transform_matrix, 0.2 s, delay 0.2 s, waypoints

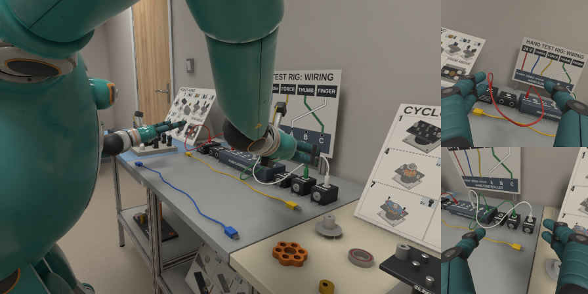R 492 -315 956, 85 36 -39, 39 -92 0, 96, tips 0 -58 145, 12 55 147, -12 55 146. L 442 194 956, 98 8 19, 4 -98 22, 97, tips 0 59 145, 12 -55 147, -12 -55 147. Base. Camera 26 -729 1126, 54 80 -25, 83 -56 1
right matrix: 0.359 0.391 0.848 0.492 0.149 -0.920 0.361 -0.315 0.921 -0.003 -0.389 0.956; gripper: 0.096; thumb: 0.000 -0.058 0.145; index: 0.012 0.055 0.147; middle: -0.012 0.055 0.146
left matrix: -0.199 0.040 0.979 0.442 0.206 -0.975 0.082 0.194 0.958 0.218 0.185 0.956; gripper: 0.097; thumb: 0.000 0.059 0.145; index: 0.012 -0.055 0.147; middle: -0.012 -0.055 0.147
base: 0.000 0.000 0.000

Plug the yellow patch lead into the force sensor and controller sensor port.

right matrix: 0.344 0.531 0.774 0.491 0.323 -0.841 0.434 -0.313 0.882 0.101 -0.461 0.952; gripper: 0.080; thumb: 0.000 -0.052 0.145; index: 0.012 0.043 0.147; middle: -0.012 0.043 0.146
left matrix: -0.043 -0.078 0.996 0.430 0.212 -0.975 -0.067 0.206 0.976 0.208 0.058 0.956; gripper: 0.082; thumb: 0.000 0.053 0.145; index: 0.012 -0.043 0.147; middle: -0.012 -0.043 0.147
base: 0.000 0.000 -0.001
